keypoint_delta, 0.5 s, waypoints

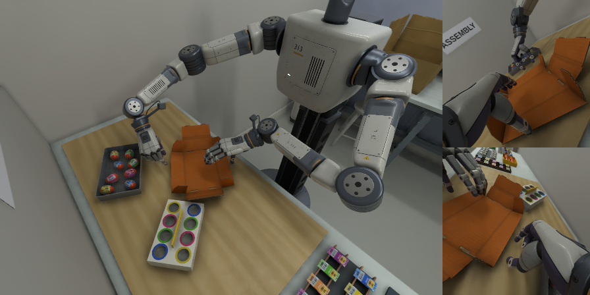R -221 639 566, 29 95 8, 27 0 -96, 25, tips 15 19 125, 15 74 126, 6 43 74, -10 40 66, -21 39 60. L 3 617 541, -40 91 -7, 90 40 16, 96, tips 15 13 123, 21 -101 126, 4 -102 126, -13 -102 121, -28 -100 104. Base. Camera 688, 1 71 70, 100 -2 0

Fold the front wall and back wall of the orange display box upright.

R494522498512495509515495501t500500500i500500500m500500500r499500500l500500500 L507519502506497500511509501t500495502i500500500m500500500r500499500l500499500
